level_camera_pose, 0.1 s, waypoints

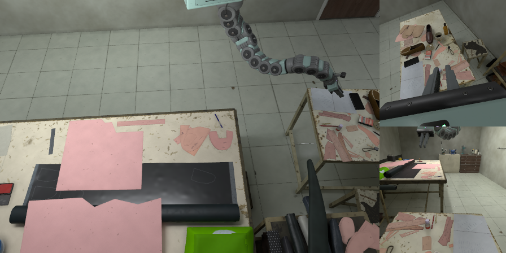R 892 1310 1009, 70 70 -11, -16 0 -99, 16. Base. Camera 1797, -1 86 51, 100 1 0
R723828502570570489484500401016 B500500500

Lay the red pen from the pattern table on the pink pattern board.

R723828502570571489484500401016 B534482559
